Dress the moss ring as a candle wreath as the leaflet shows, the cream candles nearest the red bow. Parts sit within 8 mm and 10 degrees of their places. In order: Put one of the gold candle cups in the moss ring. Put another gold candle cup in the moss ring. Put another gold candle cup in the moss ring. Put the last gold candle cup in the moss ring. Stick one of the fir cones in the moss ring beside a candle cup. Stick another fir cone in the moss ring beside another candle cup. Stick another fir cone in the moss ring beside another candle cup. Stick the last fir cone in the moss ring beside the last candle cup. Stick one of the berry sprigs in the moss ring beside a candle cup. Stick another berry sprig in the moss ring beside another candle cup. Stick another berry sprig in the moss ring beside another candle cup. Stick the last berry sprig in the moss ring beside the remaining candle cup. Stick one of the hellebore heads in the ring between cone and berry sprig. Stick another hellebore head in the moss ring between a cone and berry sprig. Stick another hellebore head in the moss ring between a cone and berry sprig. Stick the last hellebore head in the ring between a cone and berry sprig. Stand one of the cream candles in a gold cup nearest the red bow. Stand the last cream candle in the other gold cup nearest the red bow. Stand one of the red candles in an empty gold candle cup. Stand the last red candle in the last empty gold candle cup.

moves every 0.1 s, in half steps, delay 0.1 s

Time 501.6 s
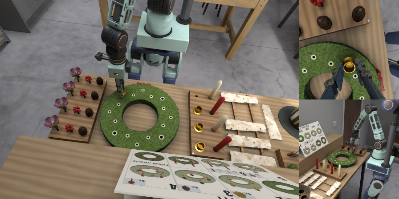C556 R478665371500600500508500600029e504524413

R502528501
R502518501
hold
R501504503
hold
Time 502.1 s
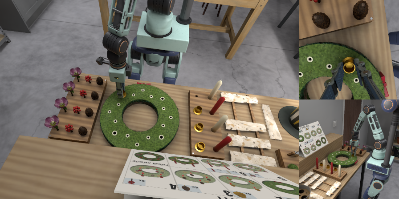C556 R478670371500600500508500600029e503526410

R500500500500500500500
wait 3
R500500500500500500517
hold
R502502501
hold
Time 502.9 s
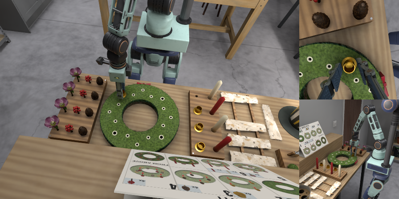C556 R478670371500600500508500600046e503526410

hold
R500498500
R500494500
R503480499
R508462498
R538458494
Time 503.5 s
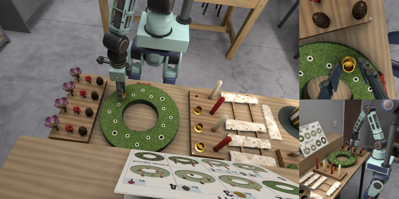C556 R479667371500600500508500600046e505523413

R572466486
R594476480
R602486480501502498500
R602492480
R602496480
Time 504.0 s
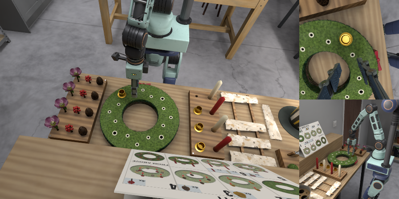C556 R501660367500600500509500600046e517520417

R602498480
R603500481500502500500
R604502479
R604504479
R602506480
